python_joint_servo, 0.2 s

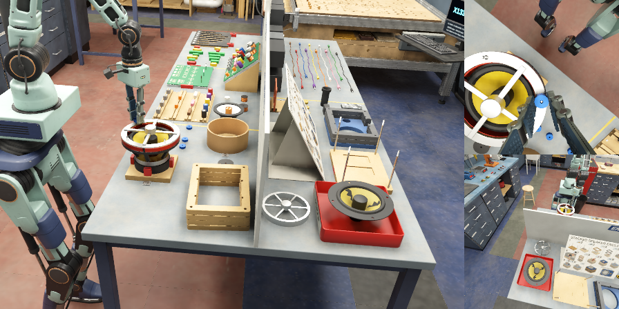R joints -12 7 -1 137 0 36 136, 337 63 171, 0 0 -100, -82 57 0, 23. Torso joints 437. Base. Camera 757 -1196 831, -6 85 -53, 99 10 4
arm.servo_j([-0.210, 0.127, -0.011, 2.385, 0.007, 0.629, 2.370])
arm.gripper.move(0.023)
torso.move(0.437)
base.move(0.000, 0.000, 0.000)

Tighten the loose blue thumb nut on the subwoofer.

arm.servo_j([-0.251, 0.124, -0.058, 2.386, 0.029, 0.626, 2.771])
arm.gripper.move(0.019)
